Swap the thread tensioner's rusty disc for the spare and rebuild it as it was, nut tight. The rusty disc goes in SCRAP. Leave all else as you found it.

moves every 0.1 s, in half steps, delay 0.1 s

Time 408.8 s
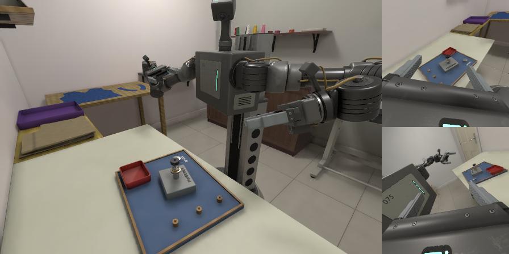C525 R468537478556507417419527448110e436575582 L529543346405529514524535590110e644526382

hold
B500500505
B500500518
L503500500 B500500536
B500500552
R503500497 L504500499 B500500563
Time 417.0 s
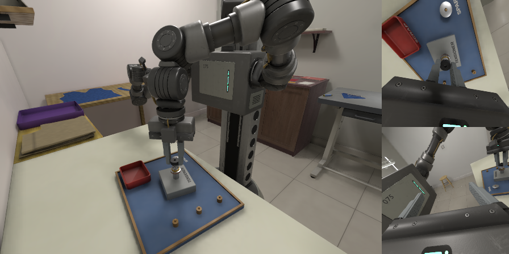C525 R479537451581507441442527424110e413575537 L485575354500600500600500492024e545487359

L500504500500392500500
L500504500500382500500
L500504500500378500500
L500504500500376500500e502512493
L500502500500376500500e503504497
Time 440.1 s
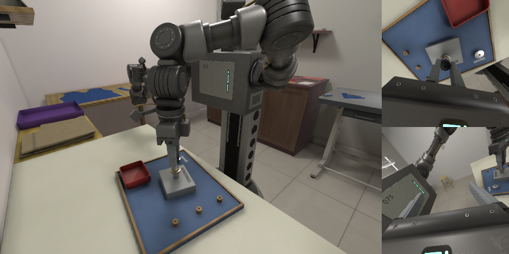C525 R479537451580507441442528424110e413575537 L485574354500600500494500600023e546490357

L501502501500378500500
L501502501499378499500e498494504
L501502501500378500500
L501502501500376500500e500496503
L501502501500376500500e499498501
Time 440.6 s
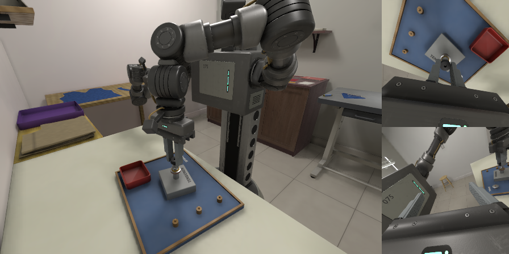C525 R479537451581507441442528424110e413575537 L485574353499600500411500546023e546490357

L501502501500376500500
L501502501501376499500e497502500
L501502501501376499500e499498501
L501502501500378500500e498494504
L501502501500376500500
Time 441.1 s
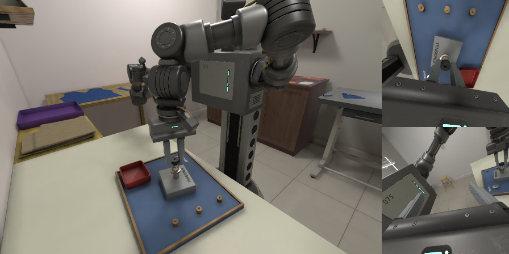C525 R479537451581507441442527424110e413575537 L486574353500600500416500446023e546490357

L500502503501378499500e499500501
L499502501501376499500
L499502501500378500500e499498501
L500502500500378500500e500500500
L500502500500378500500e500500500
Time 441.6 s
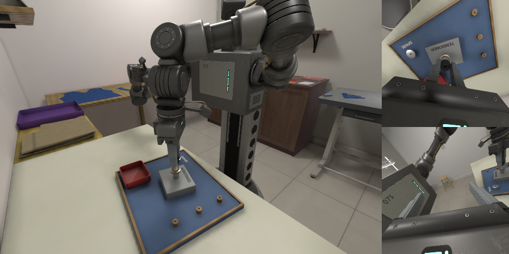C525 R479537451581507441442527424110e413575537 L486574354500600500505500400023e546490357

L500502500500376500500e500500500
L500502500500380500500
L500502500500406500500
L500502500500436500510
L500502500500464500506
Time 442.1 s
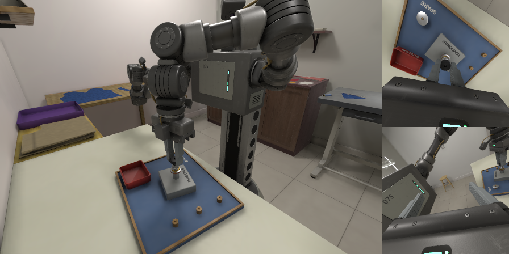C525 R479537451580507441442527424110e413575537 L486574354500600500583500444023e546492356

hold
L500500500500520500500e501492504
L500498500500556500500
L500498500500590500500
L500500500500608500500e501480510
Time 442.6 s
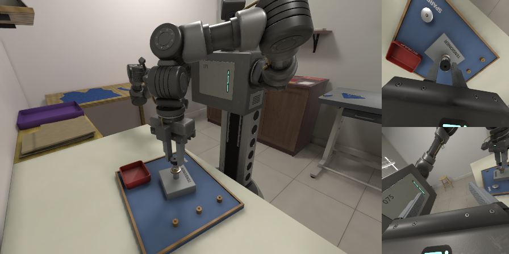C525 R479537451580507441442528424110e413575537 L485574354500600500575500434029e545490357

L500500500500620500500
L500498500500622500500
L500500500500624500500
L500500500500622500500
L500500500500622500500e498494504
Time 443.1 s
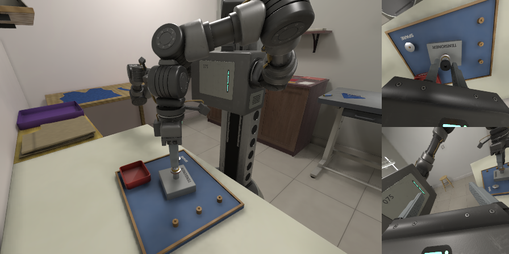C525 R479537451581507441442527424110e413575537 L485574354500600500484500401029e545486360

L500500500500624500500e500500500
L500500500500622500500
L501500499500622500500e500502497
L501500501500622500500
L500500500500622500500e500506497
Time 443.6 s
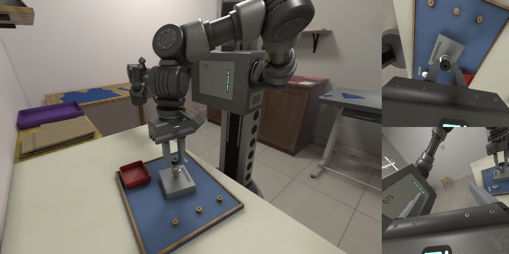C525 R479537451581507441442527424110e413575537 L485574354500600500403500474029e545486360

L500500500500624500500
L500500500500622500500e499504499
L500498500500624500500
L501500501500624500500e500504497
L500500500500624500500
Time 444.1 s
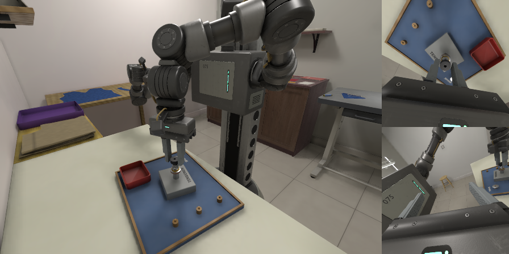C525 R479537451581507441442527424110e413575537 L485574353500600500422500563029e545486360

L500500500500622500500e500506497
L500498500500622500500
L500500500500624500500e500504497
L500500500500624500500
L500500500500622500500e502504496
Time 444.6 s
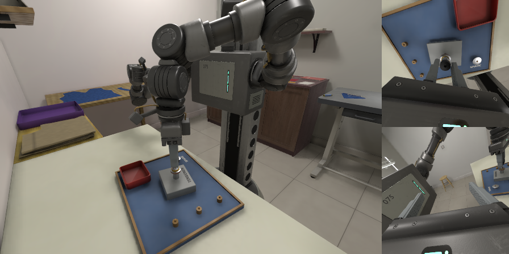C525 R479537451581507441442527424110e413575537 L485574354500600500516500599029e545486360

L500500500500622500500
L500500500500624500500e502506496
L501500501500622500500
L501500501500620500500
L500500500500606500500
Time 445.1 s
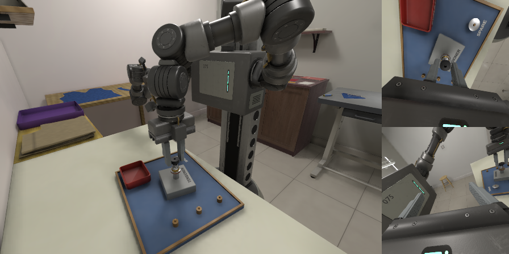C525 R479537451580507441442528424110e413575537 L486575354500600500596500527029e545485360

L500498500500588500489
L500498500500556500500
L501500499500528500500
L500500500
hold
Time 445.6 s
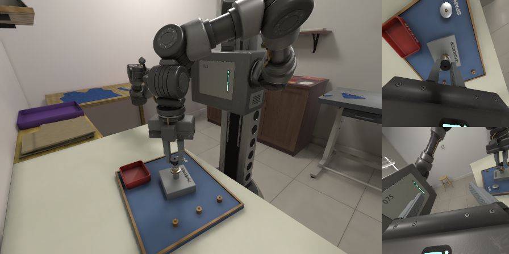C525 R479537451580507441442527424110e413575537 L485574354500600500599500483023e545483362

hold
L500500500500500500493
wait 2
L500500500500462500500
L500500500500422500504
L500500500500396500500
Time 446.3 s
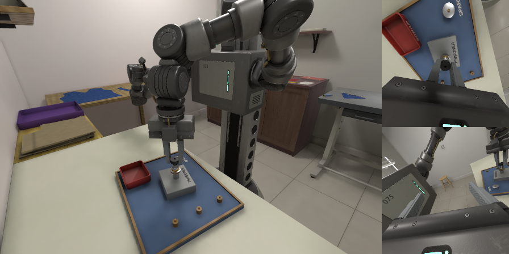C525 R479537451581507441442528424110e413575537 L485574354500600500600500507023e545484361

L500500500500388500500
L501500499500384500500
L501500499500384500500
L501500499500384500500
L501500499500384500500e502510493
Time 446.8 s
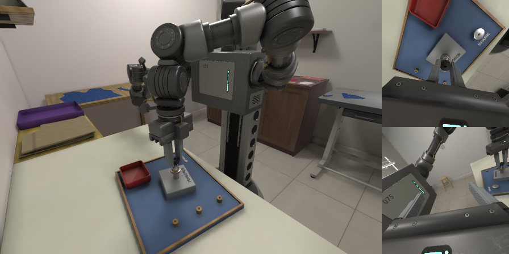C525 R479537451580507441442528424110e413575537 L485574354500600500550500586023e545490357

L500500500500384500500e501498501
L501500501500384500500
L501500501500386500500e501498501
L501500501500384500500
L501500501500384500500e500494503
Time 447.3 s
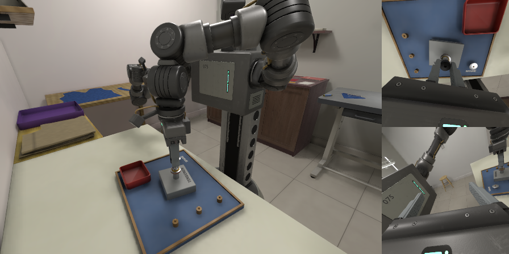C525 R479537451581507441442528424110e413575537 L485574354500600500456500590023e546490357

L501500501500384500500
L501500501499384499500e499498501
L501500501500384500500e499496501
L501500501500386500500
L501500501500384500500e500496503
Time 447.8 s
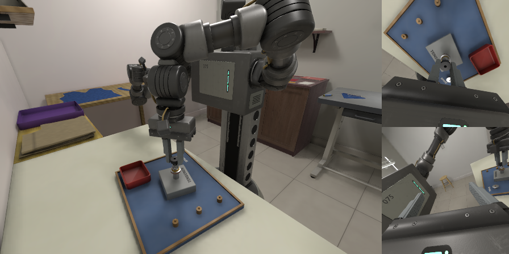C525 R479537451581507441442527424110e413575537 L485574354500600500400500503023e546490357

L500500500500384500500
L500500500500384500500e499498501
L500500500500382500500e500500500
L501500501500382500500e500500500
L499500501500384500500e500502500
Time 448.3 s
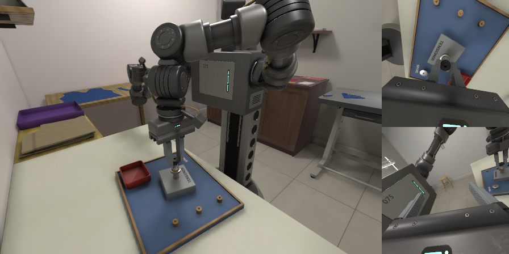C525 R479537451581507441442528424110e413575537 L486574354500600500434500425023e546490357

L500500500500384500500e500502500
L500498500500386500500e500496503
L500498500500384500500e501500499
L500498500500382500500e501496501
L500500500500384500500e503498500
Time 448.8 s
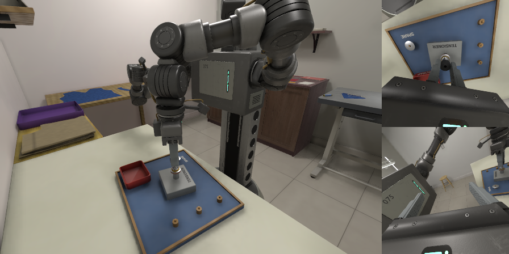C525 R479537451581507441442527424110e413575537 L485574354500600500527500404023e545490357

L500498500500384500500
L500498500500388500500
L500498500500410500500
L500500500500440500500e502526487
L500498500499468501500
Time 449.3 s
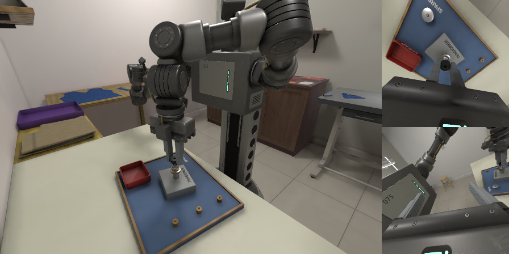C525 R479537451580507441442528424110e413575537 L485574354500600500588500453023e545493356

hold
L500500500500498500500
hold
hold
L500486500
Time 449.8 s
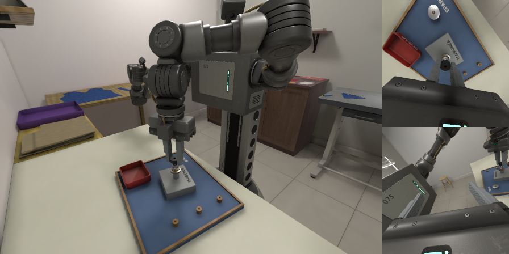C525 R479537451580507441442527424110e413575537 L485574354500600500591500458023e546495355

L501474499500504500500e504474510
L504470493500516500500e508464514
L510478488500530500500e511462515
L516488476500550500500e517472509
L522498465500570500500e520480503
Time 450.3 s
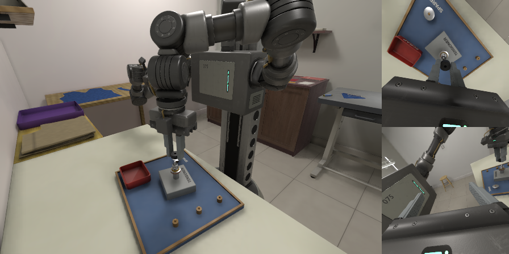C525 R479537451581507441442527424110e413575537 L487568351500600500582500442023e548487358

L527506456500588500500e521490496
L530510450500596500500
L531518449500602500500
L531524449500604500500
L531530451500604500500e520518484
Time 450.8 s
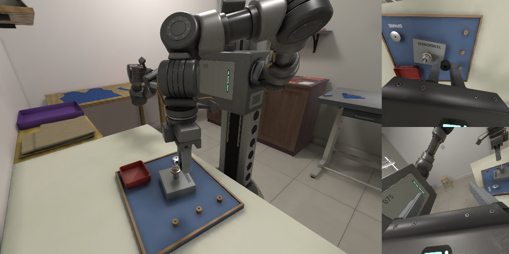C525 R479537451580507441442527424110e413575537 L494572339500600500515500401023e553487356

L531534451500602500500e518524481
L528536457500590500500e516528479
L521534464499574501500e513532479
L515536475499552501500e510532482
L510540485500534500500
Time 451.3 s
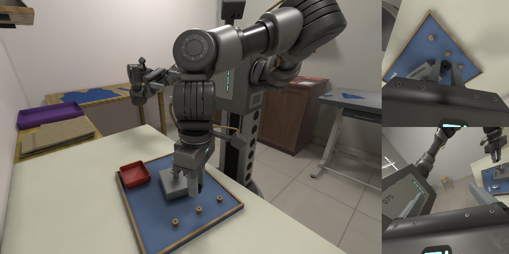C525 R479537451580507441442528424110e413575537 L500580330500600500448500415023e556494351

L506540492499516499500
L501536499
L500522500
Le504514493
hold
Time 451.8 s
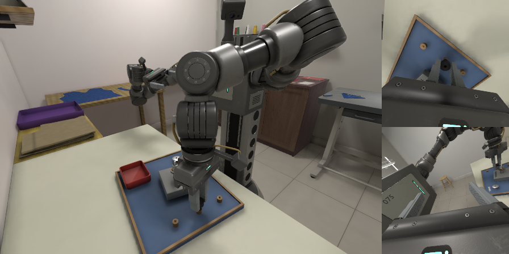C525 R479537451580507441442527424110e413575537 L501587329500600500442500419023e556498349

hold
hold
L499502501500502500500
L500506500
L501510501
L501512501
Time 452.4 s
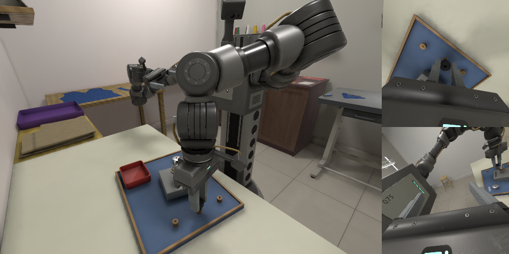C525 R479537451581507441442528424110e413575537 L501588329500600500441500419023e556499349

L500514500
L500510500
L500506500
hold
hold
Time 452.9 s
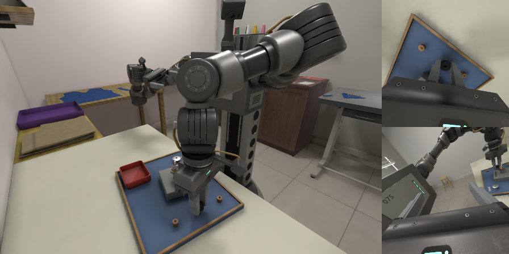C525 R479537451580507441442527424110e413575537 L501591329500600500441500419023e556501348

R498506486503504503460 L500500500500500500510
R494512467505508506460 L500498500
R489522436508516512460 L500486500
R484530413509522516500 L500472500
R482536396513526520460 L498458504496510501500
R479538393515528522464 L495454510489522500510
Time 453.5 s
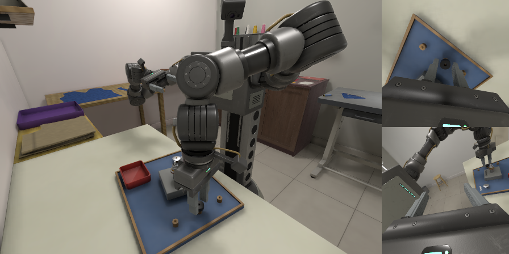C525 R476541437573517433431526432073e411572525 L501587329500600499441499419033e557498349

R478538389515528522500 L491456517479538501500
R477538390515528522500 L488464522472550499500e505454520
R477538393513530520500 L486470526466558499500e506454521
R477538393515530522500 L485470528465564500500e506458519
R478538392515530522500 L483470529465566500500e512478507
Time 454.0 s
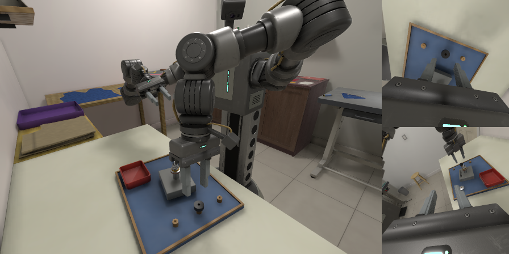C525 R471551411551537422414520453044e412564502 L498578334496598478415485449043e559487354

R478536392515528522500 L482470528465566500500e513484505
R478540392515530522500 L482472528463564499500e511484506
R475538394515530522500e525444419 L479472530463564499500e510478510
R475536397512528522500e529442423 L479476536465564500500e510482507
R476532404511526520500 L479480536465564500500e513488505
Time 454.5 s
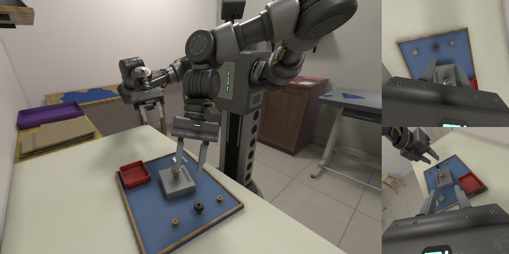C525 R465560384525554419403509476044e418552481 L494571341477587456403479508043e561483355

R483524426509522516500 L479486536465566500500e516508491
R489516450507516510500 L480490535465566500500e520526481
R492508474 L479492536465564500500
L479494536465560500500
L479500530470552500500
